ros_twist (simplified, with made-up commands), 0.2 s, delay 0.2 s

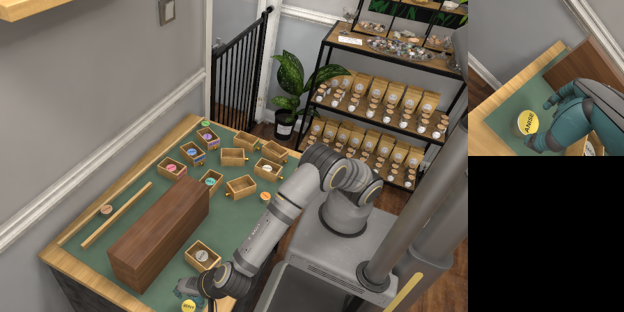R 348 434 62, 0 0 -100, 100 0 0, 28, tips 12 11 104, 12 68 105, 5 36 62. Base. Camera 119 760 939, 29 -68 -68, -89 -45 7

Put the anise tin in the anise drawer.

twist: {linear: {x: -0.001, y: 0.000, z: -0.029}, angular: {x: 0.00, y: 0.00, z: 0.00}}
gripper: {position: 0.029}
thumb: {thumb_x: 0.000, thumb_y: 0.000, thumb_z: 0.000}
index: {index_x: 0.000, index_y: 0.000, index_z: 0.000}
middle: {middle_x: 0.000, middle_y: 0.000, middle_z: 0.000}
cmd_vel: {linear: {x: 0.000, y: 0.000}, angular: {z: 0.00}}
